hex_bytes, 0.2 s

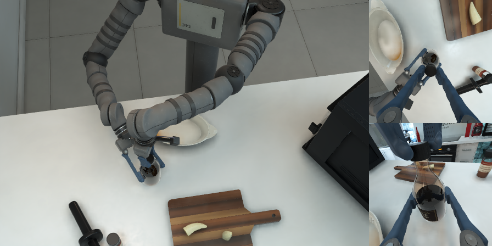R -99 1438 552, 57 37 -73, -79 -1 -61, 75. L -102 1316 555, -1 100 0, -29 0 -96, 31. Camera 1506, 1 89 46, 100 -2 0

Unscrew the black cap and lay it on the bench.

8008008018008008008028038057FB8137F62CEE64
